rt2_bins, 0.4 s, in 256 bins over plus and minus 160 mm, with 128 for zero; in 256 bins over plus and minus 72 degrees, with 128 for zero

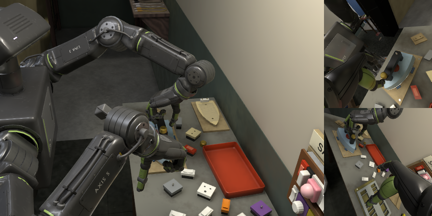R 377 -274 212, 0 1 -100, 82 57 0, 96, tips 15 -12 123, 23 106 124, 6 106 125, -10 40 66, -21 39 60. L 438 17 151, 0 0 -100, 85 -52 0, 35, tips 15 -22 125, 24 -72 126, 6 -72 125, -10 -40 66, -22 -39 59. Base. Camera 271 -856 782, 15 82 -55, 99 -16 3

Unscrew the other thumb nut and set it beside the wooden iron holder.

0 128 128 128 128 128 128 0 128 128 128 128 128 128 128 128 128 128 128 128 128 128 128 128 128 113 128 128 128 161 128 128 128 128 128 128 128 128 128 128 128 128 128 128 128 128 128 128
